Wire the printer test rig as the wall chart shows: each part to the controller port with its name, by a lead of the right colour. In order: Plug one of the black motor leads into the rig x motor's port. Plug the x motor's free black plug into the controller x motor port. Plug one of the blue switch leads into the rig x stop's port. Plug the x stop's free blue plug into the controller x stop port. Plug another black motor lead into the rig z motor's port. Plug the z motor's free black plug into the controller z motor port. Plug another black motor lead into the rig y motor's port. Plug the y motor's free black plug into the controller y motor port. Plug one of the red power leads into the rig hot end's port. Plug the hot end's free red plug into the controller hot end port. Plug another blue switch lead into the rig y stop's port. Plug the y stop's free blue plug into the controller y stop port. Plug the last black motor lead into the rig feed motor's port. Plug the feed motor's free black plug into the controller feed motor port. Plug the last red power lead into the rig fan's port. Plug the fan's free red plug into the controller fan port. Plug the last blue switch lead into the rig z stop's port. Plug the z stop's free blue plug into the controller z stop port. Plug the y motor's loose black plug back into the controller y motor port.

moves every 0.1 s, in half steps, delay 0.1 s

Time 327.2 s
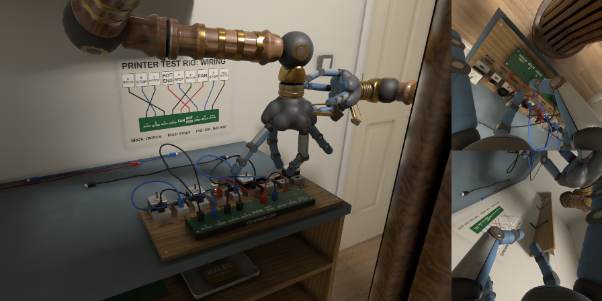C521 R563543497401500486500400500024t500478679i646500657m500522679r356500659e685530417 L540579437500600500545500411023t500522679i646500657m500478679r354500657e440495410

Lt500501500i505500494m500499500r501500500
Li499500500r507500505
L498500498i485500512r518500513
Lr518500512
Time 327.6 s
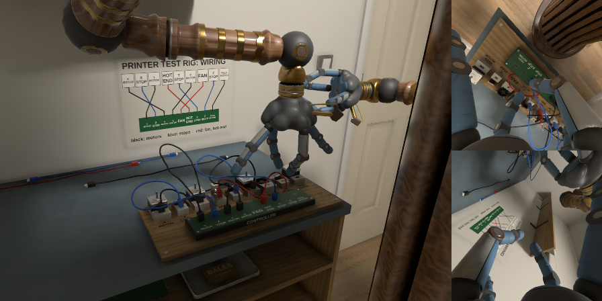C521 R563544497401500486500400500024t500478679i646500657m500522679r356500659e685530417 L540579437500600500545500411025t500522679i646500657m500478679r356500659e440495410

Li490500508r519500511
Lr519500510
Li499500500r520500509
Li497500502r518500507
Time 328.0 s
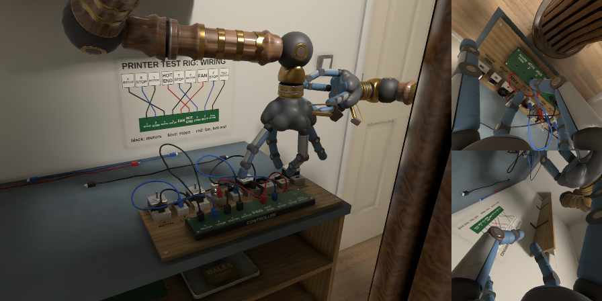C521 R563544497401500486500400500024t500478679i646500657m500522679r356500659e685530417 L540579437500600500545500411025t500522679i630500671m500478679r382500675e440495410

Li494500503r512500504
Li493500504r509500502
Li496500502r507500501
Li495500502r506500500
